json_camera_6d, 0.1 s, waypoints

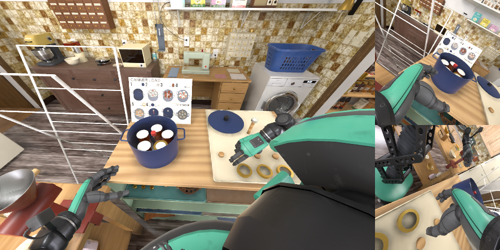R 243 148 557, -9 59 80, -91 27 -30, 80, tips 15 -1 124, 24 94 125, 6 95 125, -10 40 66, -21 40 60. L -232 188 426, 68 -3 73, 64 53 -56, 90, tips 15 6 124, 21 -99 125, 4 -100 125, -13 -100 121, -28 -100 105. Base. Head -32 42. Camera 598, 1 -73 -68
{"right": {"position": [0.243, 0.148, 0.557], "rotation": [0.398, 0.760, -0.514, -0.913, 0.273, -0.302], "gripper": 0.080, "thumb": [0.015, -0.001, 0.124], "index": [0.024, 0.094, 0.125], "middle": [0.006, 0.095, 0.125], "ring": [-0.010, 0.040, 0.066], "little": [-0.021, 0.040, 0.060]}, "left": {"position": [-0.232, 0.188, 0.426], "rotation": [0.369, -0.847, -0.381, 0.636, 0.530, -0.562], "gripper": 0.090, "thumb": [0.015, 0.006, 0.124], "index": [0.021, -0.099, 0.125], "middle": [0.004, -0.100, 0.125], "ring": [-0.013, -0.100, 0.121], "little": [-0.028, -0.100, 0.105]}, "base": [0.000, 0.000, 0.000], "head": [-0.550, 0.739]}

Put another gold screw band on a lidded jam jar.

{"right": {"position": [0.284, 0.194, 0.590], "rotation": [0.361, 0.780, -0.512, -0.929, 0.250, -0.273], "gripper": 0.080, "thumb": [0.015, 0.000, 0.124], "index": [0.024, 0.093, 0.125], "middle": [0.006, 0.094, 0.125], "ring": [-0.010, 0.040, 0.066], "little": [-0.021, 0.039, 0.058]}, "left": {"position": [-0.232, 0.188, 0.426], "rotation": [0.369, -0.848, -0.381, 0.636, 0.530, -0.561], "gripper": 0.090, "thumb": [0.015, 0.006, 0.124], "index": [0.021, -0.100, 0.126], "middle": [0.004, -0.100, 0.126], "ring": [-0.013, -0.101, 0.121], "little": [-0.028, -0.101, 0.104]}, "base": [0.000, -0.001, 0.000], "head": [-0.544, 0.730]}
